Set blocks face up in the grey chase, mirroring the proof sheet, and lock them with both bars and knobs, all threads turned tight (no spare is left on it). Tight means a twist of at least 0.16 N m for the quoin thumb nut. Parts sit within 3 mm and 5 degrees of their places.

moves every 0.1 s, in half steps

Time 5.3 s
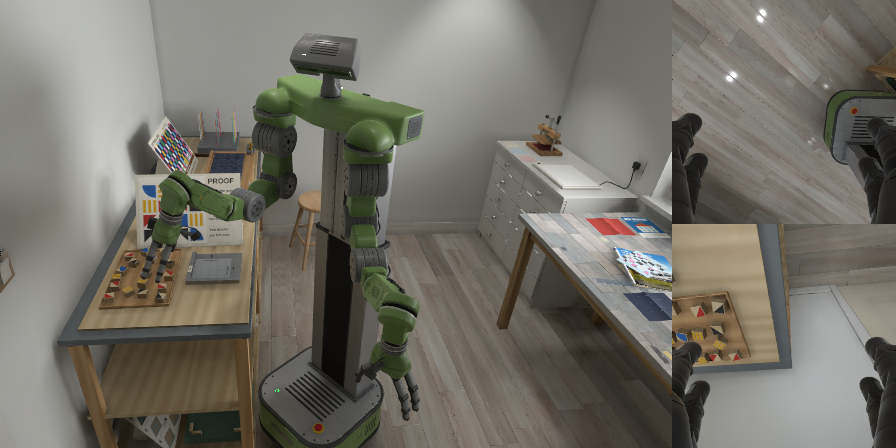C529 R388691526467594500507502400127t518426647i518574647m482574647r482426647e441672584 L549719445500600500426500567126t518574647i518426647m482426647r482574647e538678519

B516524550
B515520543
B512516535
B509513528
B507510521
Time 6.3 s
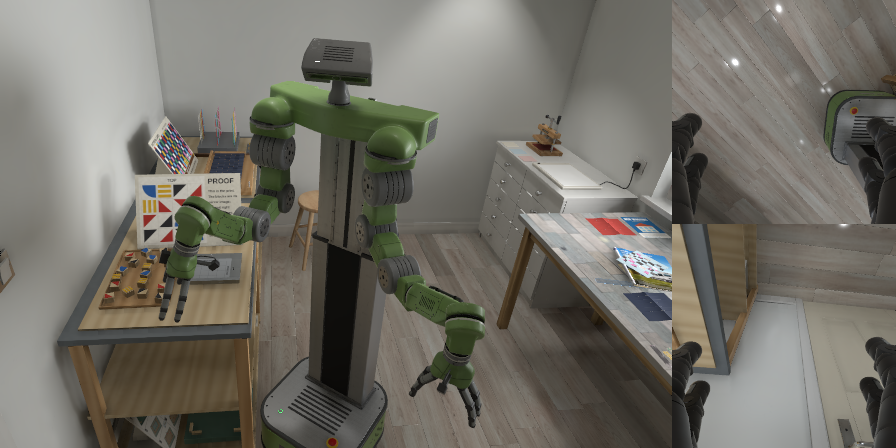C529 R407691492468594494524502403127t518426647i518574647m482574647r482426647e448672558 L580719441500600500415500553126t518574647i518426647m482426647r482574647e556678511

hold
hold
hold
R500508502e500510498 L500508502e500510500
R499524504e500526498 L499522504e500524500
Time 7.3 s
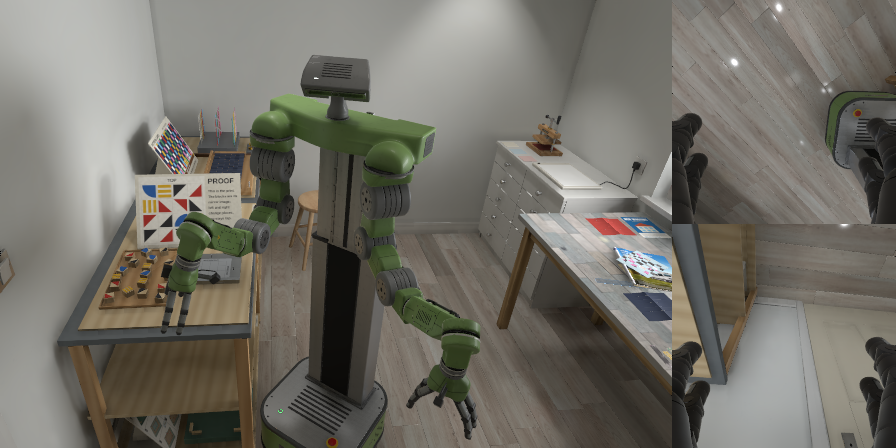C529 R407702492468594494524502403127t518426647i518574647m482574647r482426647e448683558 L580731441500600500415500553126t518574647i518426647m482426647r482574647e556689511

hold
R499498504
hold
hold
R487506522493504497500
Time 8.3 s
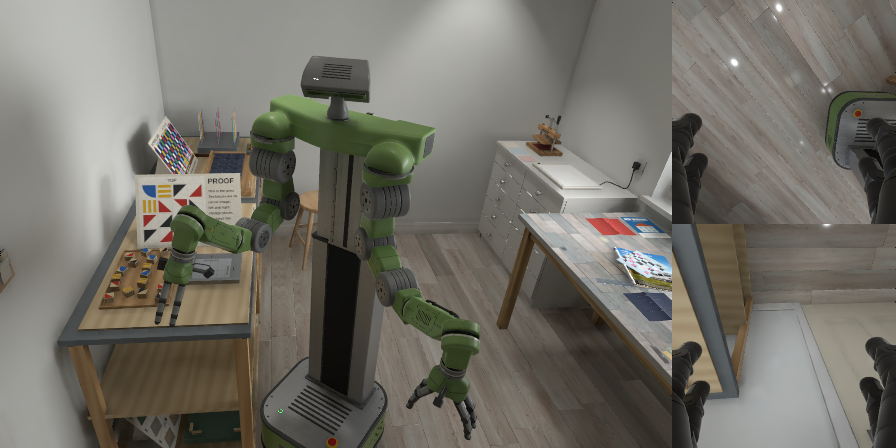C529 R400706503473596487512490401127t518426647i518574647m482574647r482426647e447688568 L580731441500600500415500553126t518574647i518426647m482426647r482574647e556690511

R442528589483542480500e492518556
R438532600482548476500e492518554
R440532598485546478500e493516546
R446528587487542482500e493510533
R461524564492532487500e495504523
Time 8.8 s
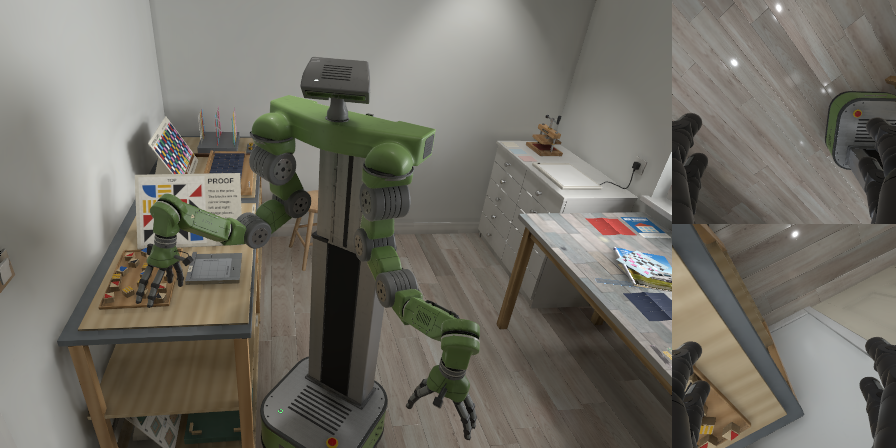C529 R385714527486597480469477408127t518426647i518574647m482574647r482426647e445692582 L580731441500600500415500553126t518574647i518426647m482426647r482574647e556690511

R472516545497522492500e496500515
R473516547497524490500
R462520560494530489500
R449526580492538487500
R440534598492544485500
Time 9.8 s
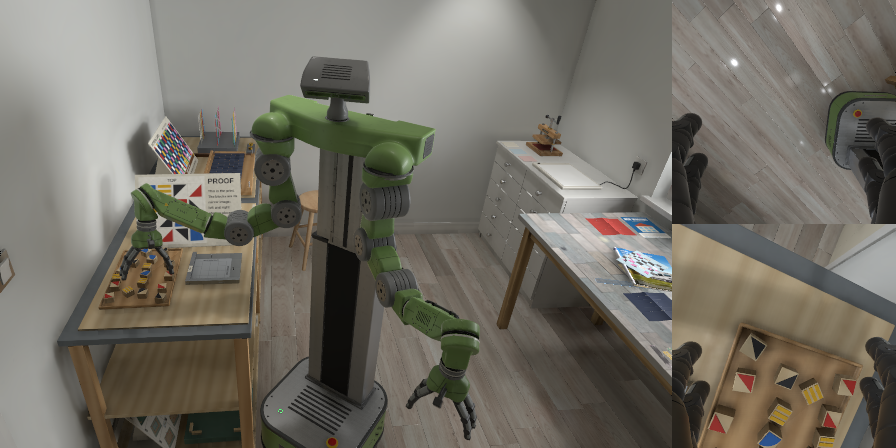C529 R357730571496597476413485454127t518426647i518574647m482574647r482426647e432696592 L580731441500600500415500553126t518574647i518426647m482426647r482574647e556690511

R453526578499532492500
R466518558499522494500e470494517
R478510540501514496500e479494511
R481510535502512498500e481498511
R481512535500514498500e483498511
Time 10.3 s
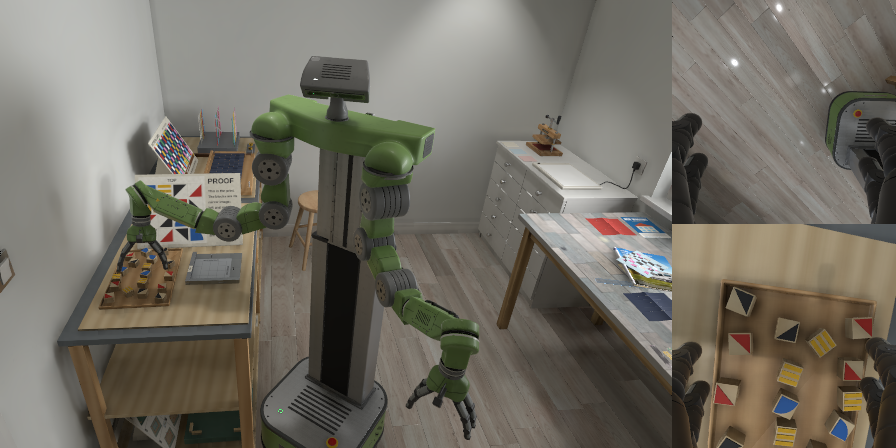C529 R348735586497597476404491473127t518426647i518574647m482574647r482426647e423696597 L580731441500600500415500553126t518574647i518426647m482426647r482574647e556690511

R487504524
R495500509
hold
hold
hold
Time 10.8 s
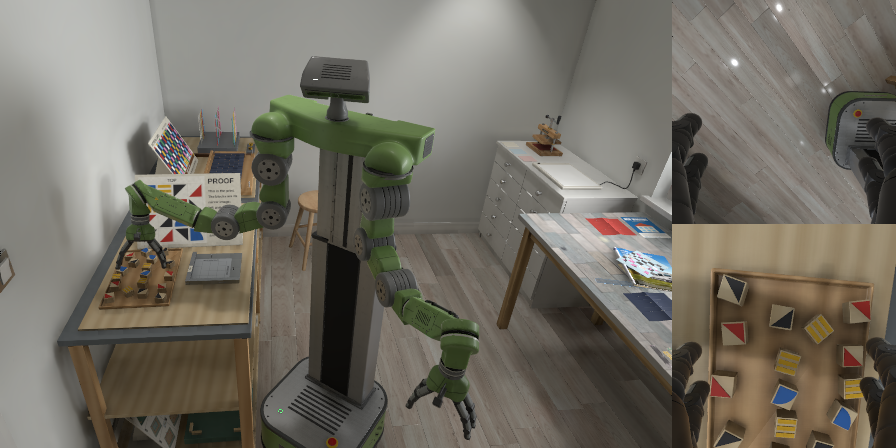C529 R346736589497597476403491477127t518426647i518574647m482574647r482426647e422695598 L580731441500600500415500553126t518574647i518426647m482426647r482574647e556690511

hold
R502500500
R504500499
hold
hold
hold
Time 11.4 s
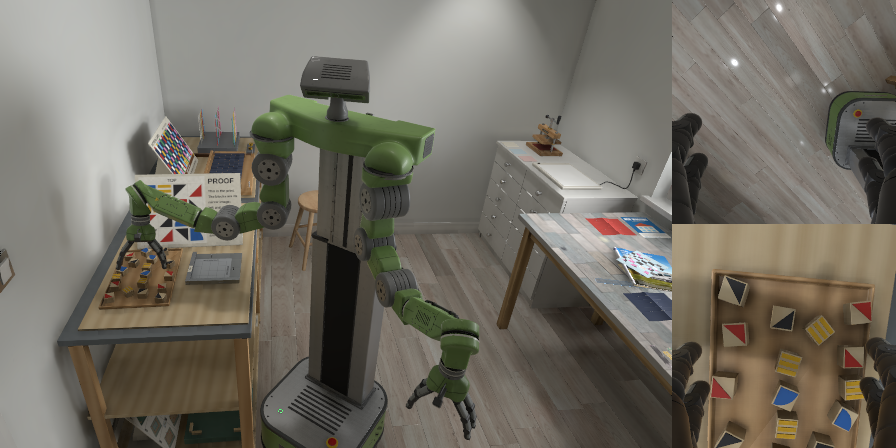C529 R346736588497597476403491476127t518426647i518574647m482574647r482426647e422695598 L580731441500600500415500553126t518574647i518426647m482426647r482574647e556690511

R496500499502496500500t500505500i500495500m500495500r500505500
R493502495502494502500t500511500i500489500m500489500r500511500
R491502493502492502500t500511500i500489500m500489500r500511500
R491504493502490502500t500509500i500489500m500489500r500511500
R493502493502490502500t500506500i500489500m500489500r500511500
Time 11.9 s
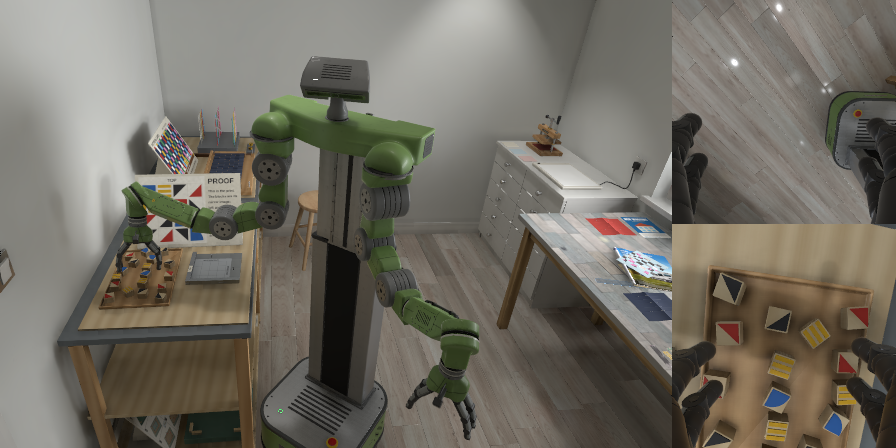C529 R344737587497597478405491470106t518439647i518561647m482561647r482439647e420695597 L580731441500600500415500553126t518574647i518426647m482426647r482574647e556690511

R493502493503492504500t500505500i500489500m500489500r500511500
R489504492505488503500t500505500i500489500m500489500r500511500
R484506488505484503500t500507500i500489500m500489500r500511500
R482506487505484503500t500508500i500489500m500489500r500511500
R482508487507484503500t500509500i500489500m500489500r500511500
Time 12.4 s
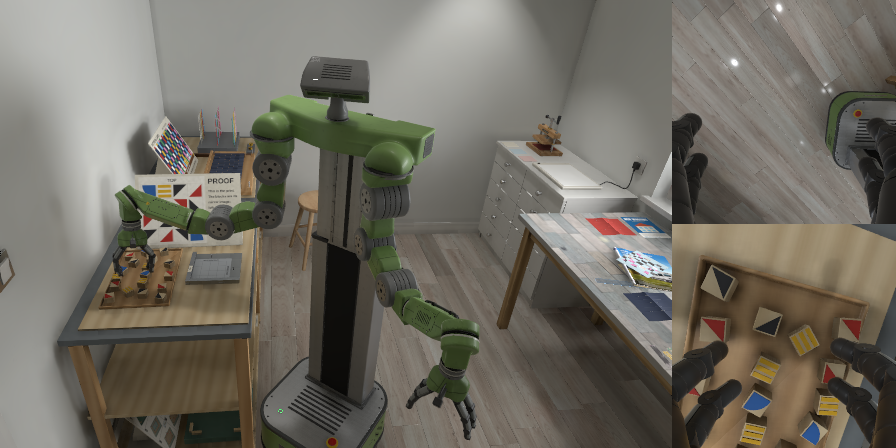C529 R340739584498598481410490458079t518449647i518544647m482544647r482456647e417694595 L580731441500600500415500553126t518574647i518426647m482426647r482574647e556690511

R482508488507482503500t500509500i500489500m500489500r500511500
R484506486505480503500t500509500i500488500m500488500r500512500
R484506486505482503500t500508500i500488500m500488500r500512500
R482506487507482503500t500510500i500487500m500487500r500513500
R482508487507482503500t500512500i500493500m500493500r500507500
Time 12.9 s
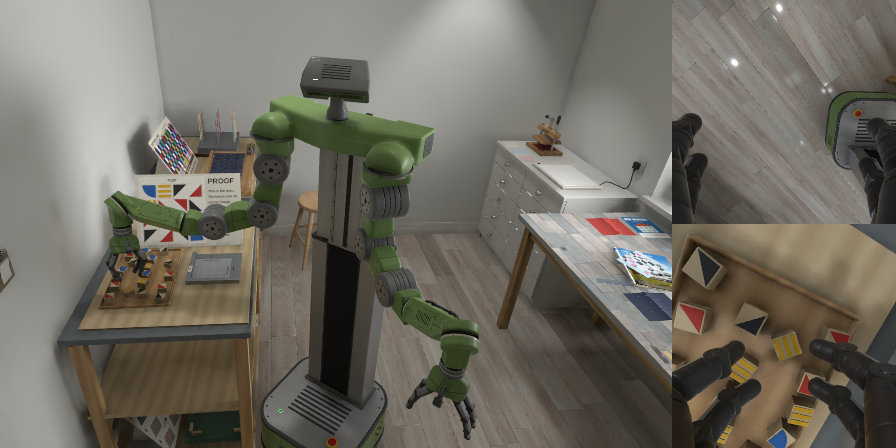C529 R335741580498599487419491443047t518463647i518526647m482526647r482474647e412692592 L580731441500600500415500553126t518574647i518426647m482426647r482574647e556690511

R482506485504482501500t500512499i500494499m500494499r500506499
R482506485504480501500t500513499i500496499m500496499r500504499
R482508487507480503500t500504499i500491498m500491498r500509498
R482508487507482503500t500513495i500475491m500475491r500525491
R482506487504482501500t500503501i500500501m500500501r500500501
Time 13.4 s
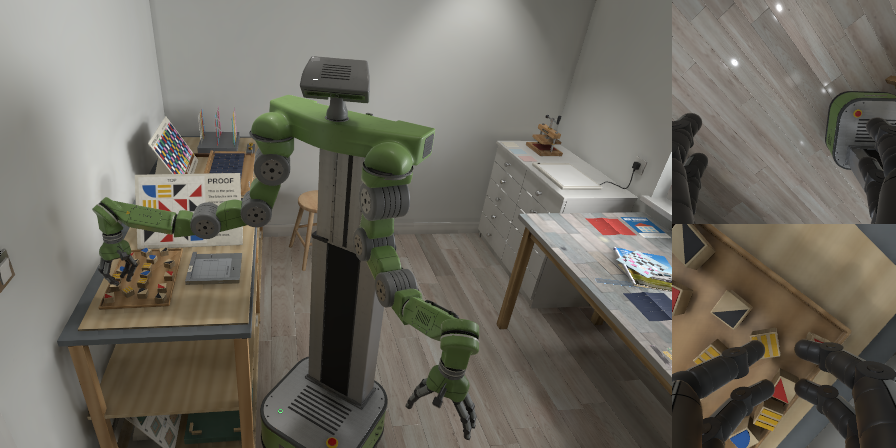C529 R329744576499600492431494428016t518480645i518512644m482512644r482488644e406689589 L580731441500600500415500553126t518574647i518426647m482426647r482574647e556690511

R484504486504482501500t500509498i500492497m500492497r500508497
R484504488504484501500t500497503i500512504m500512504r500488504
R484506488504484501500t500497501
R484506486504484501500
R486506488504484501500
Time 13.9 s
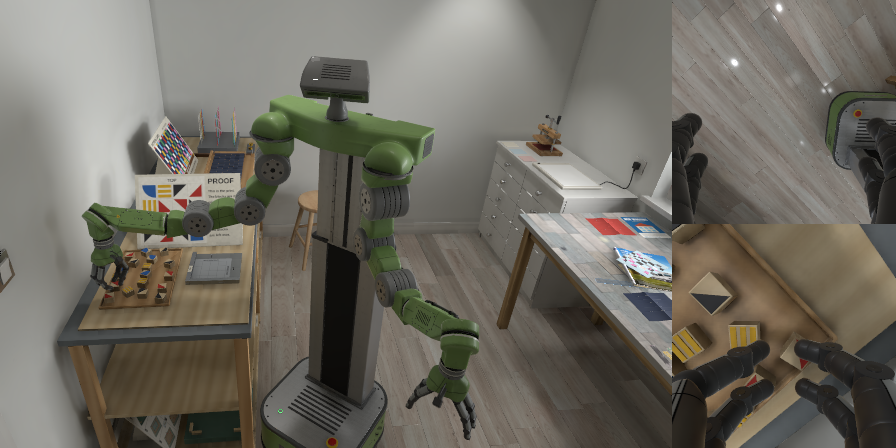C529 R325746572500600496443497418020t518481646i518517646m482518647r482482647e401685586 L580731441500600500415500553126t518574647i518426647m482426647r482574647e556690511

R486504490504484501500m500501500r500499500
R491502491502488502500i500501500
R493502495502492502500
R495502497502494500500
R495500497502494500500
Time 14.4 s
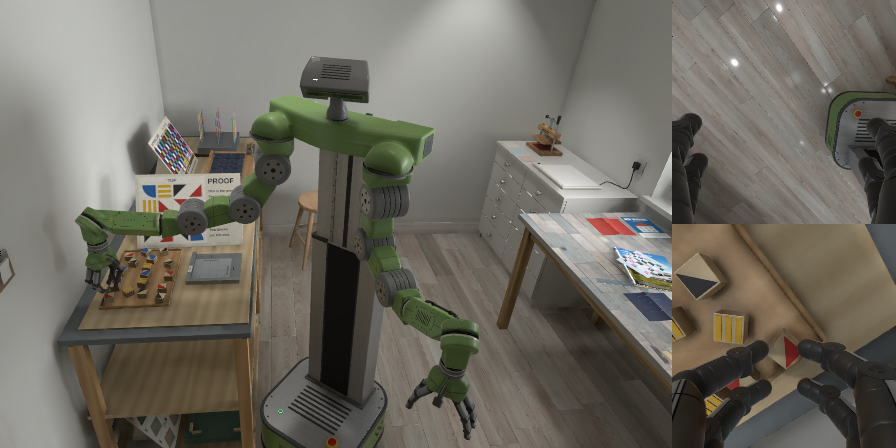C529 R322747570500600499452499412022t518481646i518519646m482519647r482481647e397683584 L580731441500600500415500553126t518574647i518426647m482426647r482574647e556690511

R495500497502494500500
R495500497
R498500498500498502500
R500498500500498502500
hold
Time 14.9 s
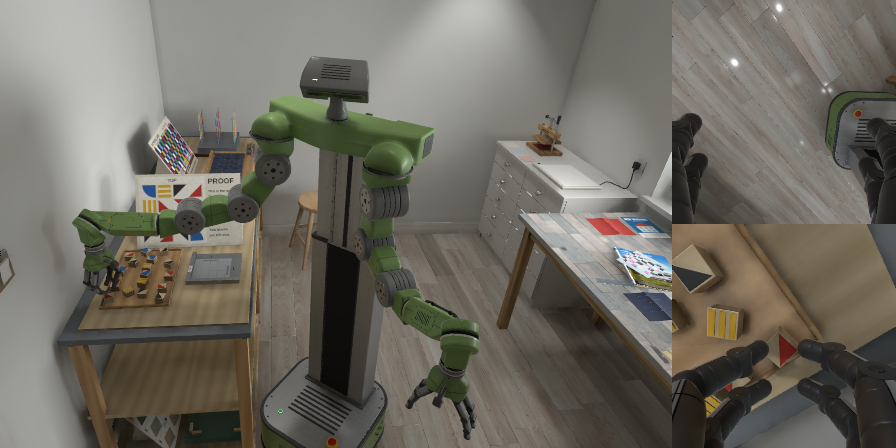C529 R320748569500600500455500411022t518481646i518519646m482519647r482481647e396682583 L580731441500600500415500553126t518574647i518426647m482426647r482574647e556690511

hold
R505518503
R509538505
R508544503
R504538501t500502500i500497500m500497500r500503500
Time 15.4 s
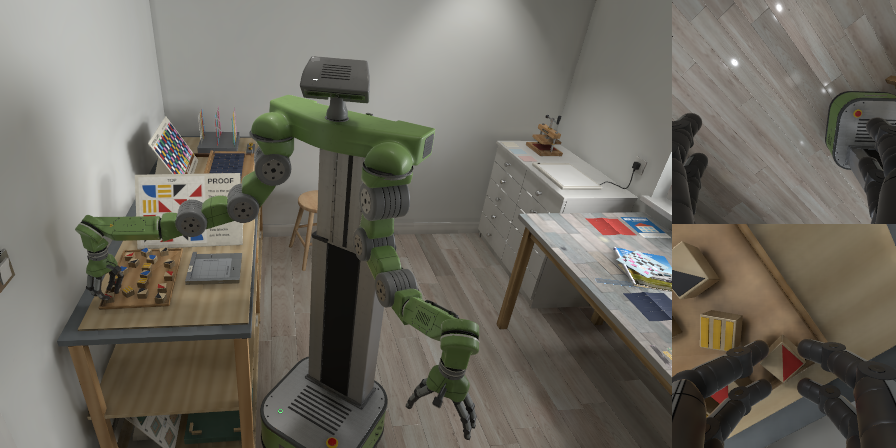C529 R321755569500600500455500411022t518481646i518519646m482519647r482481647e397684583 L580731441500600500415500553126t518574647i518426647m482426647r482574647e556690511

R502522502t500504500i500495500m500495500r500505500
Rt500504500m500495500r500505500
Rt500504500i500495500m500495500r500505500
Rt500504500i500495500m500495500r500505500
Rt500504500i500495500m500495500r500505500
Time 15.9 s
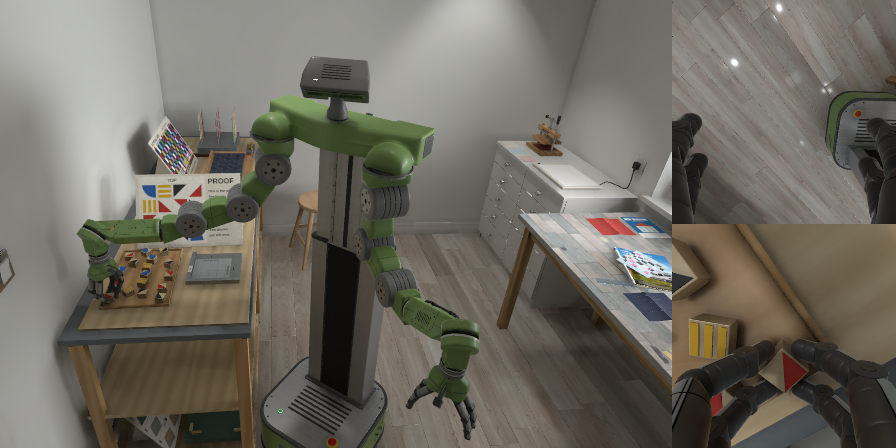C529 R321757569500600500455500411010t518487646i518512647m482513647r482488647e397685583 L580731441500600500415500553126t518574647i518426647m482426647r482574647e556690511

Rt500499500i500499500m500499500r500501500
Rt500503498i500494497m500494497r500507497
Rt500507497i500488495m500488495r500512495
Rt500510496i500486494m500485494r500515493
R500494502m500487494
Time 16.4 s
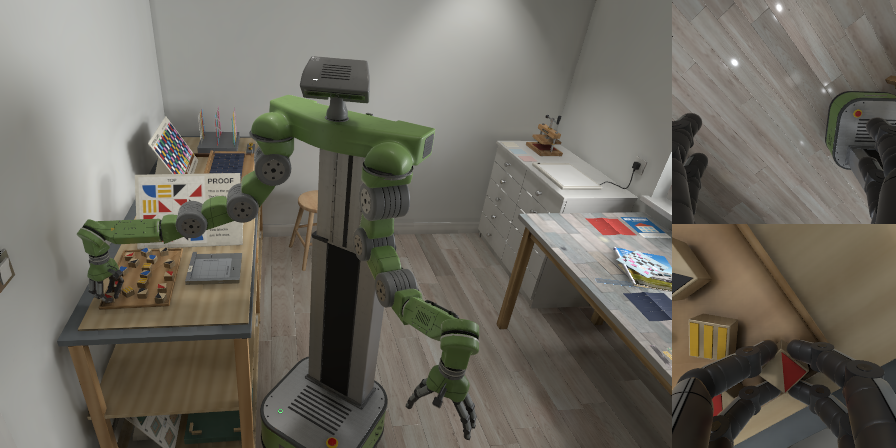C529 R321757569500600500455500411007t519488646i518510646m482510646r482490646e397685583 L580731441500600500415500553126t518574647i518426647m482426647r482574647e556690511

R500474502i500487494m500488495
R502452502500498500500
R513448506500494500500
R526456514500486500500
R553474533500470500500
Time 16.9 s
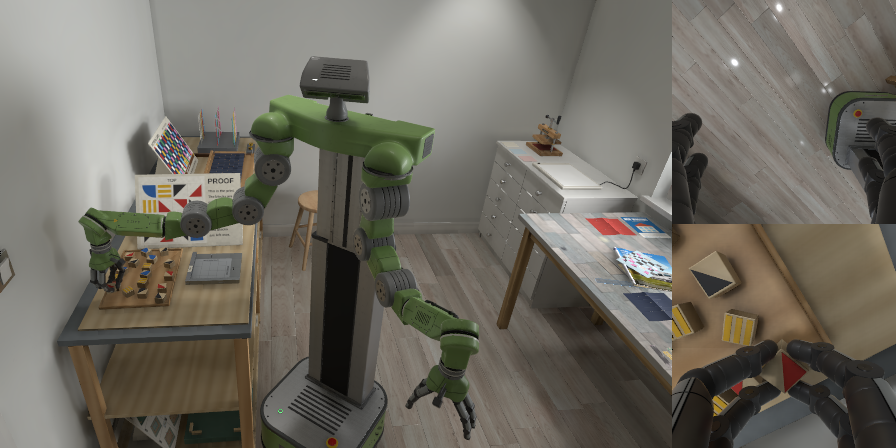C529 R325747572499600500463500407006t519488646i518510646m482510646r482490646e400685584 L580731441500600500415500553126t518574647i518426647m482426647r482574647e556690511

R580492549500456498500
R600500560500446498500
R607500565502440498500
R611500564502436498500
R611500564502436498500
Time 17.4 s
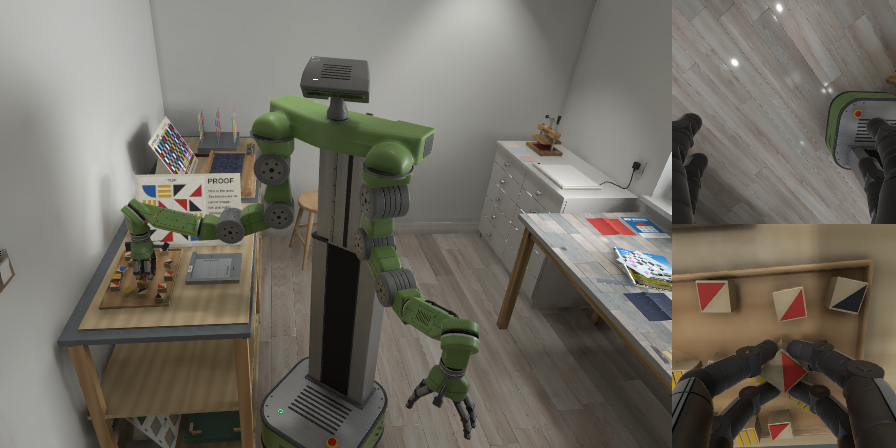C529 R352746588498600499516500401006t519488646i518510646m482510646r482490646e426695592 L580731441500600500415500553126t518574647i518426647m482426647r482574647e556690511

R609502567501438496500
R609502567501438496500
R609502567502438498500
R604502563502438498500
R591502555501446496500
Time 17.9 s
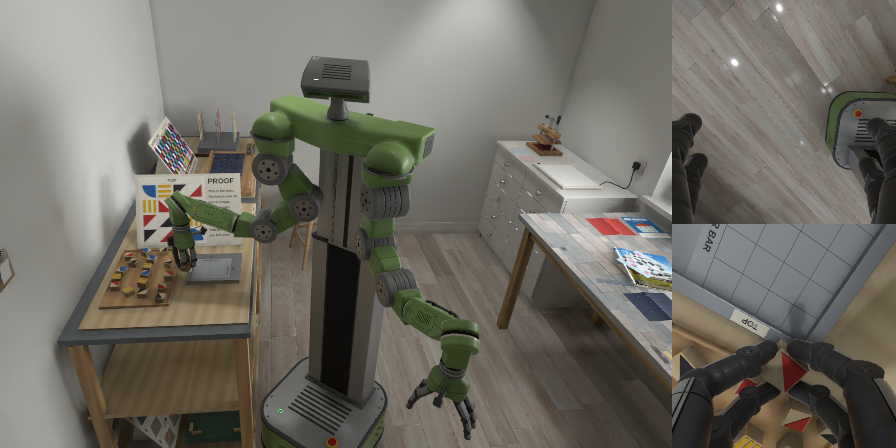C529 R381746605499600499567500425006t519488646i518510646m482510646r482490646e455695596 L580731441500600500415500553126t518574647i518426647m482426647r482574647e556690511

R573502544501458496500e557494491
R547502529502472498500e535500493
R525502517502486498500e518502495
R509502509500494498500e504502499
Re500502500
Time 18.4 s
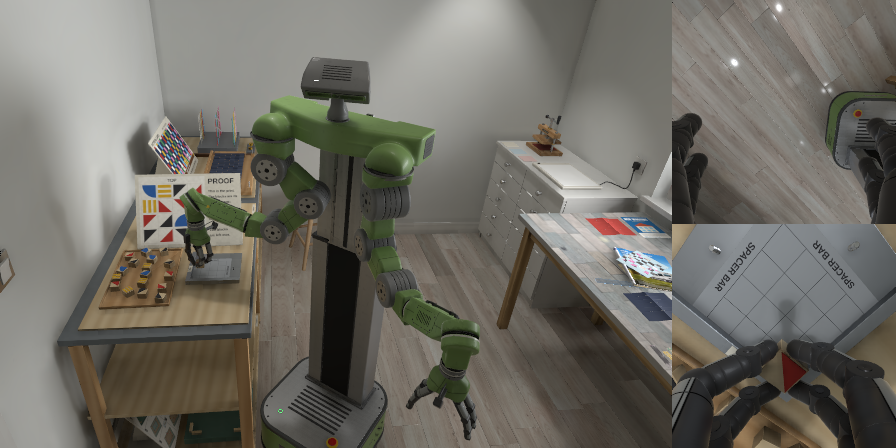C529 R390747611500600500579500439006t519488646i518510646m482510646r482490646e464695594 L580731441500600500415500553126t518574647i518426647m482426647r482574647e556690511

hold
hold
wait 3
R499502504
hold
R500500502
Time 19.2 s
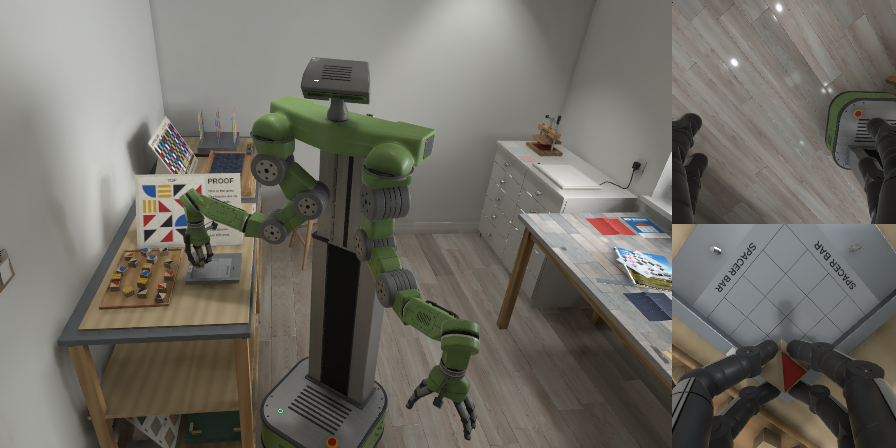C529 R390747611500600500579500439006t519488646i518510646m482510646r482490646e464695594 L580731441500600500415500553126t518574647i518426647m482426647r482574647e556690511

hold
hold
R502520500
R504538499
R504542499
R502538500500502500500t499507498i501490496m501492497r501510496
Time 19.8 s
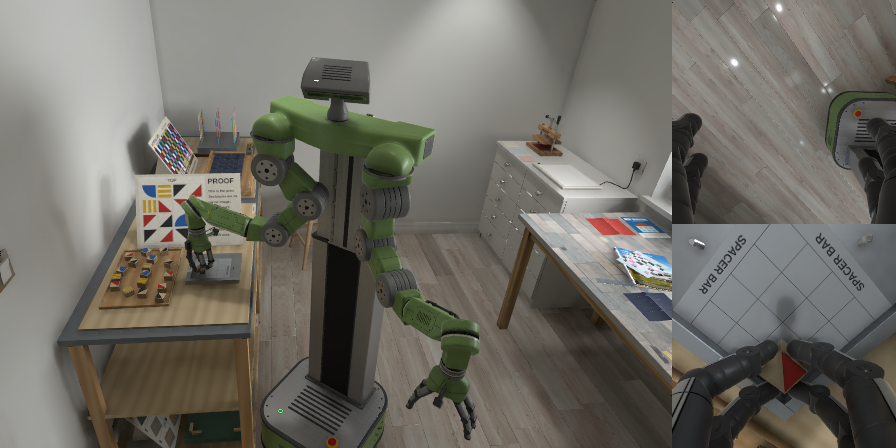C529 R391754610500600500579499439006t519488646i518510646m482510646r482490646e465698594 L580731441500600500415500553126t518574647i518426647m482426647r482574647e556690511

R500524502t500502499i500497499m500497499r500504499
Rt500499500i500501500m500501500r500499500
Rt500498500i500501500m500501500
Rt500498500i500501500m500501500r500498500
Rt500498500i500502500m500502500r500498500
Rt500498500m500502500r500498500
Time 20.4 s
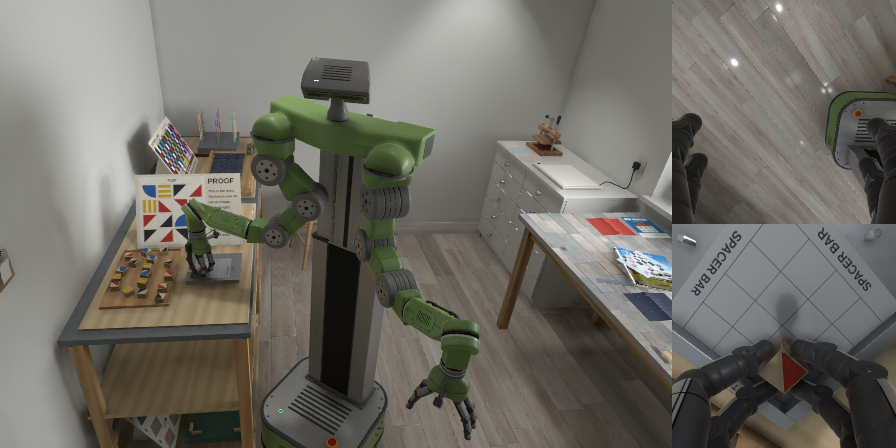C529 R390756610500600500578500438014t519484646i518514646m482513646r482486647e465699594 L580731441500600500415500553126t518574647i518426647m482426647r482574647e556690511

Ri500502500
Rt500501500
Rt500501500i500502500m500502500r500498500
R500500502498500502500t500499500i500502500m500502500r500497500
R503496504487500510500m500502500
R503494508477500520500m500502500
R503492510469500525500i500501500
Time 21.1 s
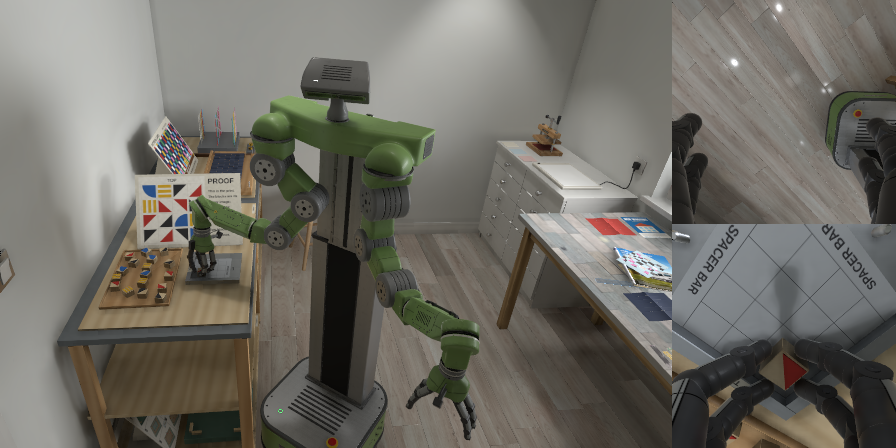C529 R391756611490599488579500438017t519484646i518516647m482516646r482483647e468699593 L580731441500600500415500553126t518574647i518426647m482426647r482574647e556690511

R505492509467500525500
R505494507471500522500
R503494506475500520500
R495498495486500512500
R487500484495500505500
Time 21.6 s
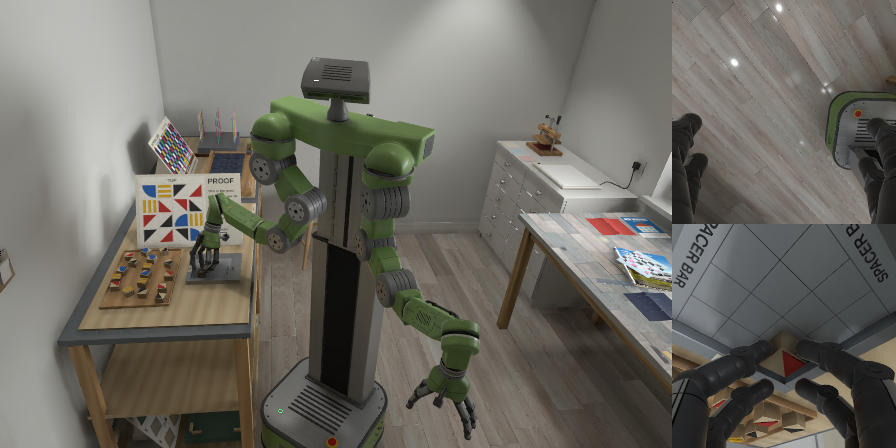C529 R390754610475591467579500438018t519483646i518517647m482517646r482483647e470701589 L580731441500600500415500553126t518574647i518426647m482426647r482574647e556690511

R483500480
R481500481
R483500480
R485498482
hold
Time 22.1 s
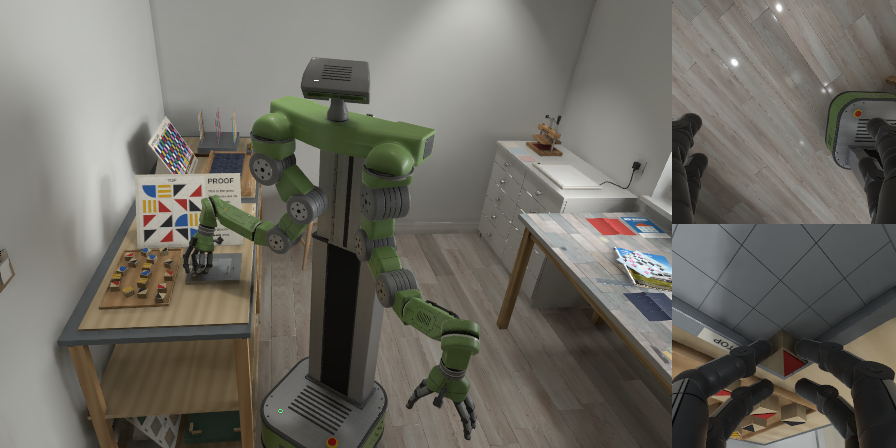C529 R386754604475591467579500438018t519483646i518517647m482517646r482483647e470702590 L580731441500600500415500553126t518574647i518426647m482426647r482574647e556690511

R498500500
hold
hold
R503490508e498512500 Le500498500
R506478513t500498500i500502500m500502500r500498500
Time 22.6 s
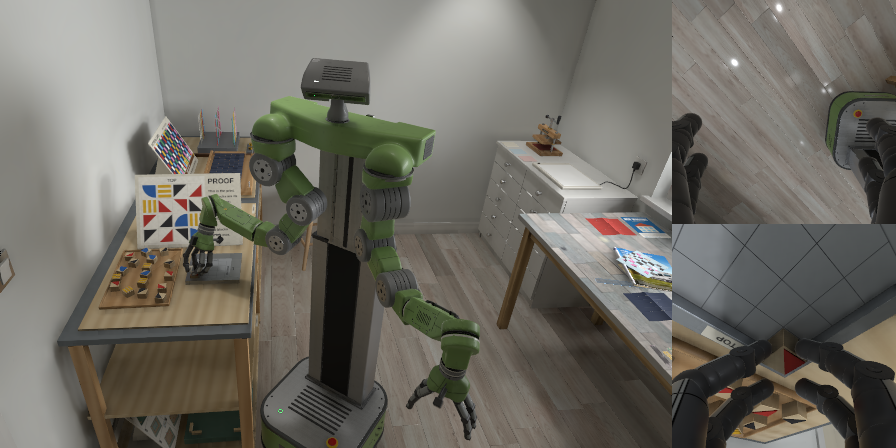C529 R386752605474591467579500438018t519483646i518517647m482517646r482483647e470703590 L580731441500600500415500553126t518574647i518426647m482426647r482574647e556690511

R494470517504498497500
R476470526508494497500
R448482546513488494500
R427492565519484491500
R410496578523480489500
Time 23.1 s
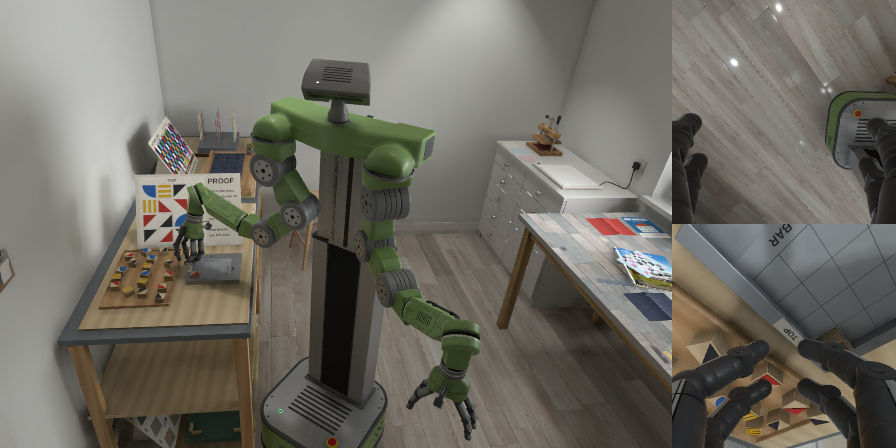C529 R374747617482595476584502447022t519482646i518519647m482519646r482481647e456701597 L580731441500600500415500553126t518574647i518426647m482426647r482574647e556690511

R405498583527480488500
R403496585527478488500
R405496583525478488500
R414494575523480489500
R428496563521484491500
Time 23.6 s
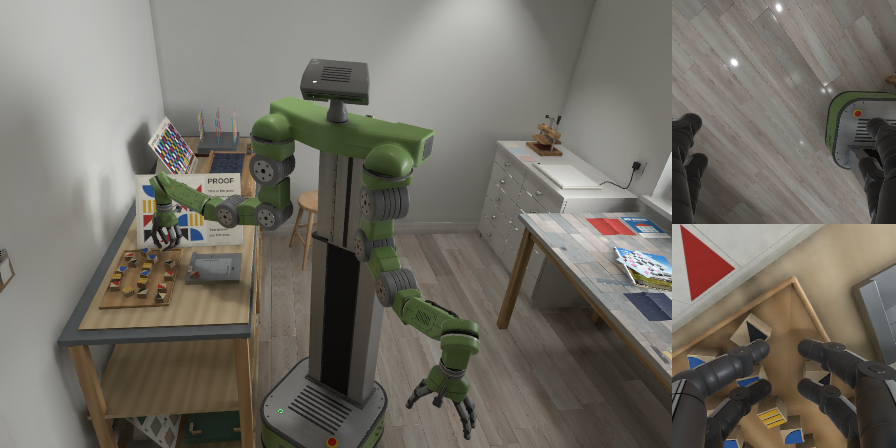C529 R349747639498600494594500465022t519481646i518519647m482519646r482481647e424692611 L580731441500600500415500553126t518574647i518426647m482426647r482574647e556690511

R452498544515488494500
R474498526
R490498512504498501500
hold
hold
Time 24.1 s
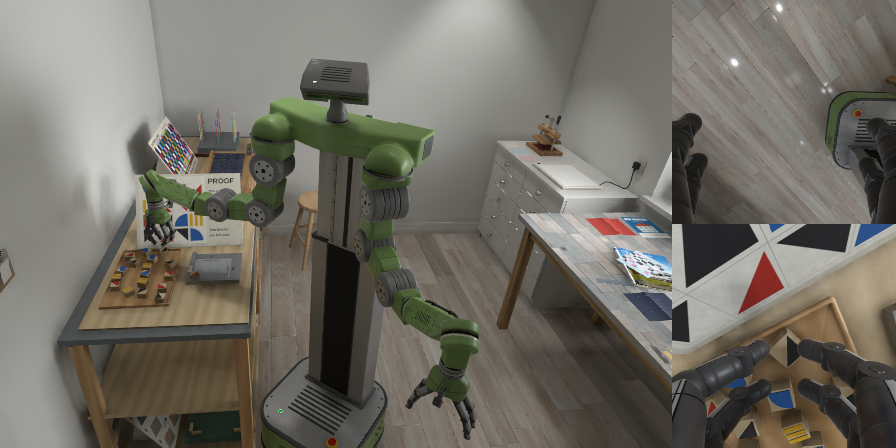C529 R344747644500600500595500469022t519481646i518519647m482519646r482481647e415688614 L580731441500600500415500553126t518574647i518426647m482426647r482574647e556690511

hold
R502500502500500500500
hold
R502506502
R504520499
R504530499
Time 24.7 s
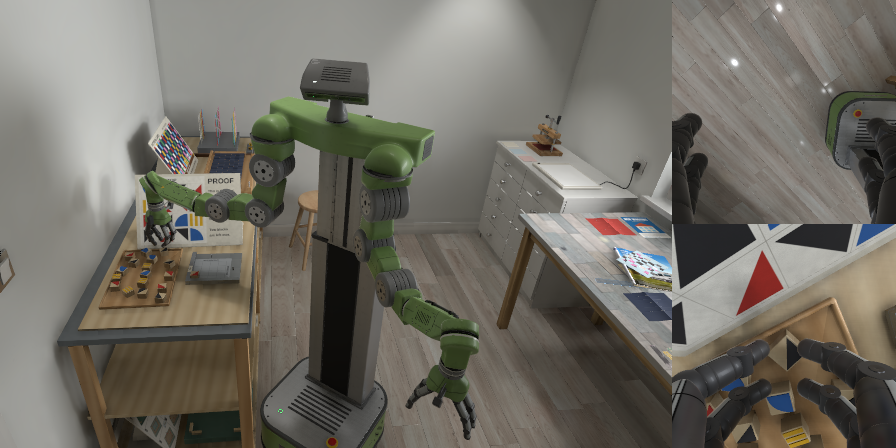C529 R344749644500600500595500469022t519481646i518519647m482519646r482481647e415689614 L580731441500600500415500553126t518574647i518426647m482426647r482574647e556690511

R504536501
R502532502
R502528500
R502520500t500504500i500495500m500496500r500505500
hold
